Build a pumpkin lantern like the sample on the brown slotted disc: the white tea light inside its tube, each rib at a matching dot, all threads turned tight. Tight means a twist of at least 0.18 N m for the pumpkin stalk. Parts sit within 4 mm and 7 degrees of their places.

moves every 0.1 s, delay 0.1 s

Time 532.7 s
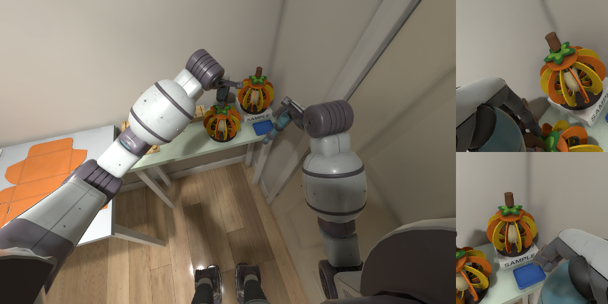C559 R546638356454588510541512590119t521486652i530630654m506630655e583656236 L498640391499600500482500402016t525460653i534424655m509423654e411625293

hold
L500506500500501500500
hold
hold
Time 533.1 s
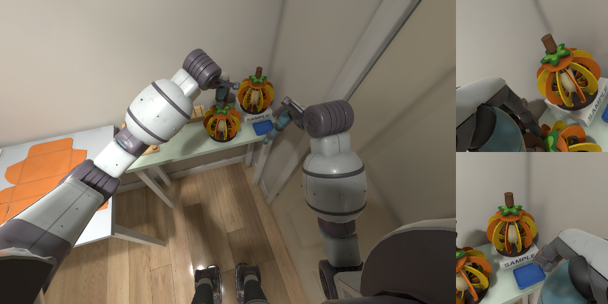C559 R546638356454588510541512590119t521486652i530630654m506630655e583656236 L497640391500600500479500402016t525460652i534424655m509423654e409624293

L501506500499504500500t496476492m500511496
L501506500499508500500
L501506500499510500500
L500506500500509500500
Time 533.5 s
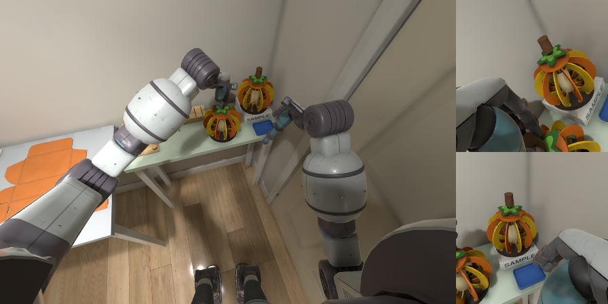C559 R546638356454588510541512590119t521486652i530630654m506630655e583656236 L498640391500600500472500404016t525460653i534424655m509423654e409624293

L500506500500506500500t495476492
hold
hold
L500506500499506500500
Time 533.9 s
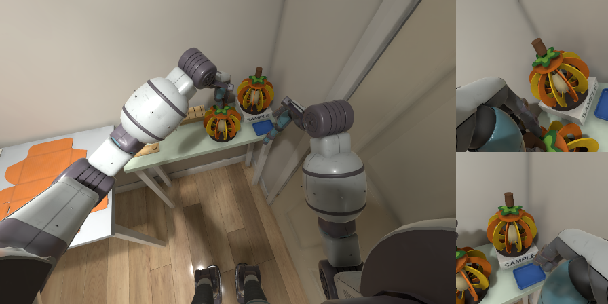C559 R546638356454588510541512590119t521486652i530630654m506630655e583656236 L498640391500600501466500406016t524460653i534424655m509423654e407623293

L500506500499511500500
L500506500499509500500t494476491
hold
hold
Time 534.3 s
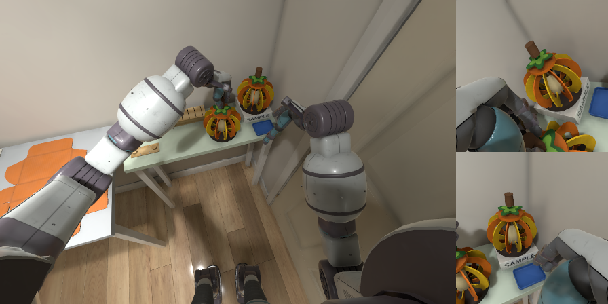C559 R546638356454588510541512590119t521486652i530630654m506630655e583656236 L498640391499600500458500409016t524460653i534424655m509423654e405621294

L501506500500497500500
L500506500500494500500
hold
L500506500499499500500t496482494i499510497m500508497
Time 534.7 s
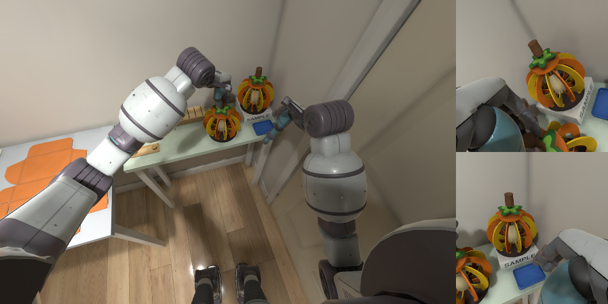C559 R546638356454588510541512590119t521486652i530630654m506630655e583656236 L498640391500600501463500407016t523460653i534425655m509423654e406622294

Lt499494498i500503499m500503499
L500506501500500500500t501500500i500499500m500501500
Lt500501500m500499500
L500505500i499499500
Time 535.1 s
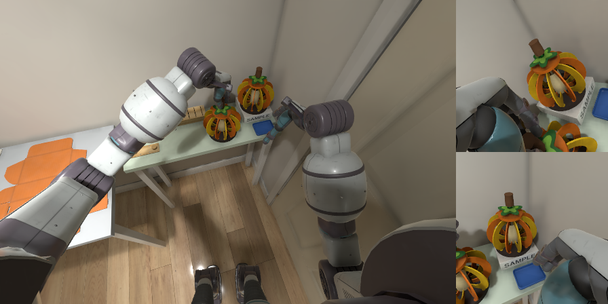C559 R546638355454588510541512590119t521486652i530630654m506630655e583656236 L498641390500600500463500407018t524462653i534424655m509422654e406622293

Lt500500499i500499500m500499500
Lt500502500i500497500m500497500
Lt499507500i500491500m500493500
Lt498510501i500490500m500490500
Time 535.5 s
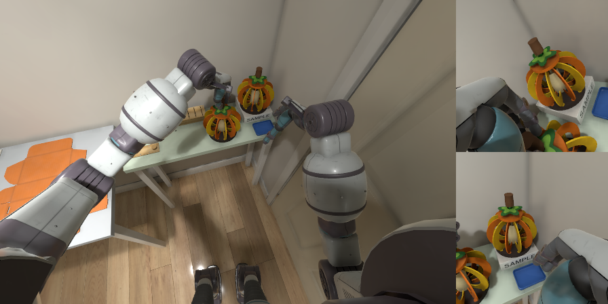C559 R546638355454588510541511590119t521486652i530630654m506630655e583656236 L498642390500600500463500407023t524464653i534421655m509420654e406623293

Lt498507500i500493500m500494500
hold
Lt499500500
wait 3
L500499500
L500495500
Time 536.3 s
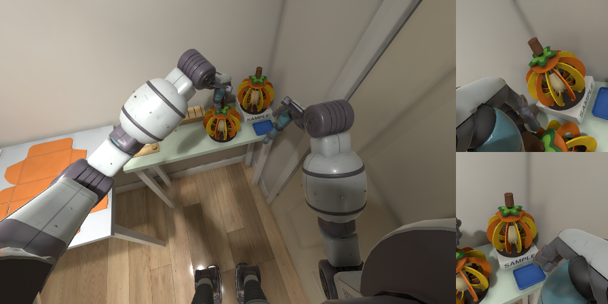C559 R546638355454588510541512590119t521486652i530630654m506630655e583656235 L498642390500600500463500407038t521471653i534413655m509412654e406623293

L500483500
L499472498
L495466492499501500500
L490467482499503500500t500502500i500498500m500499500
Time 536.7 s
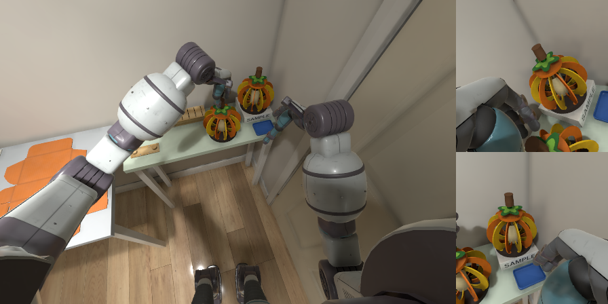C559 R546638355454588510541511590119t521486652i530630654m506630655e583656235 L497635390500600501463501407038t521471653i534413655m509412654e406621295

L481472466500505500500t500505500i500495500m500495500
L474480451500506500500t500509500i500492500m500492500e462496477
L469488444499505500500t500511500i500490500m500490500e456497468
L469492444499505500500t500512500i500489500m500489500
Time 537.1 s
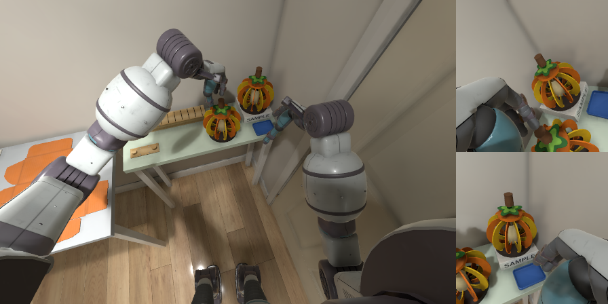C559 R545638355454588510541512590119t521486652i530630654m506630655e583656235 L490623377500600501458501409047t521476653i534408655m509408654e396618290

L471494451499505500500
L476495459499505500500
L482496470
L488498479498502500500
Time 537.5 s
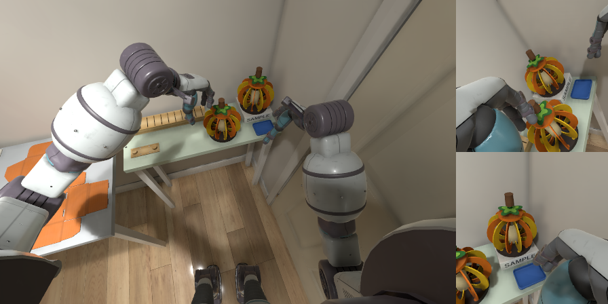C559 R546638356454588510541512590119t521486652i530630654m506630655e583656236 L479620357500600502452502413069t521487653i534398655m509397654e380617277

L494499490
L498500497499501500500
hold
hold
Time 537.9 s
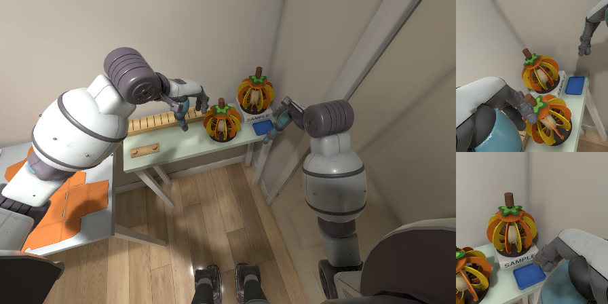C559 R546638356454588510541512590119t521486652i530630654m506630655e583656235 L475619351500600501450501414070t521487653i534397655m509397654e375615272

hold
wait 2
L499500500
hold
hold
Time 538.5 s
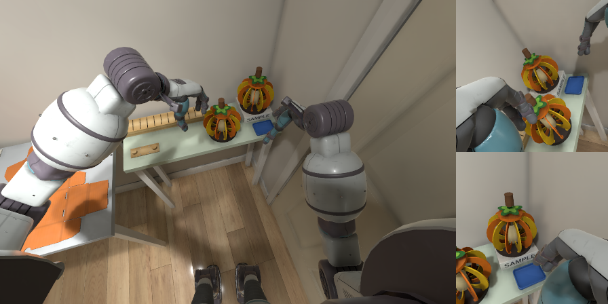C559 R545638356454588510541512590119t521486652i530630654m506630655e583656235 L475619351500600500450500414070t521487653i534397655m509397654e375615272

L500500500
hold
hold
hold
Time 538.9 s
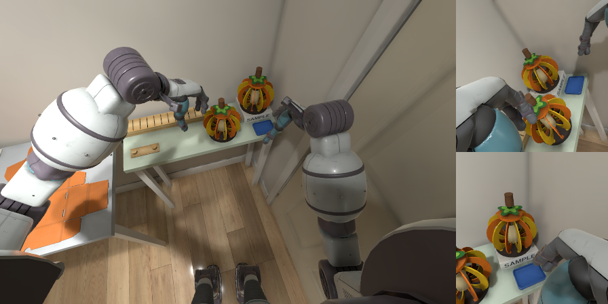C559 R546638356454588510541512590119t521486652i530630654m506630655e583656235 L475619351500600500450500414070t521487653i534397655m509397654e375615272

hold
hold
hold
hold
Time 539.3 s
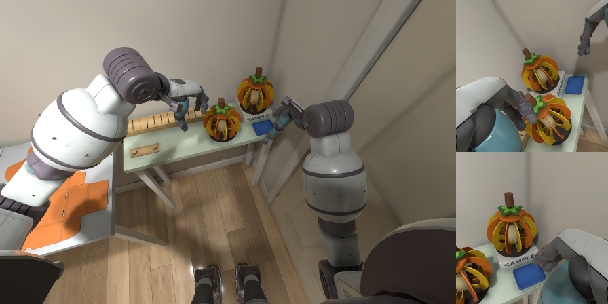C559 R546638356454588510541512590119t521486652i530630654m506630655e583656235 L475619351500600500450500414070t521487653i534397655m509397654e375615272

done
